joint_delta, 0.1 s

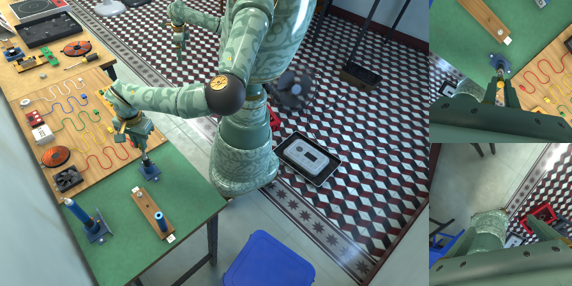R joints 4 -3 -4 108 51 -141 57, 355 -208 873, 0 0 -100, 0 -100 0, 110. L joints 28 74 -42 98 100 -91 120, 374 475 958, 0 0 -100, 96 -27 0, 16. Torso joints 444. Base. Camera 88 982 1625, 5 -62 -78, -100 -8 0

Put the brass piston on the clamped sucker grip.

R501499500499500499501500 L493493508495497496212485 B500500500
